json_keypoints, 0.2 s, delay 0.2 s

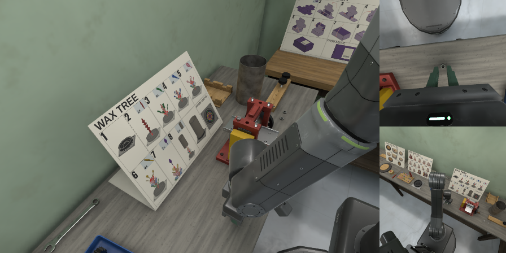R 393 70 35, 0 -1 -100, 2 100 -1, 20. Camera 326 355 626, 42 -59 -69, -84 -54 -5
{"arm": {"points": [393.2, 70.2, 155.5, 392.8, 49.6, 35.6, 393.8, 89.6, 35.4]}}

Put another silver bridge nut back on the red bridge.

{"arm": {"points": [393.0, 71.3, 150.4, 392.5, 51.6, 30.3, 392.5, 91.6, 30.4]}}
